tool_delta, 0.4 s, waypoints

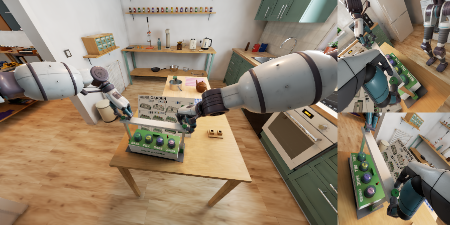R 87 457 414, 1 100 0, -54 1 84, 16, tips 24 33 133, 26 83 135, 9 55 93. L -263 455 484, -2 100 0, -92 -1 39, 16, tips 24 -33 133, 26 -83 135, 9 -55 93. Base. Camera 713, 0 65 76, 100 0 0

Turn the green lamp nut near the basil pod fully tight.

R500504500499501448500t500500500i500500500m500500500 L500503500501500452501t500501500i499500500m500500500 B500500500
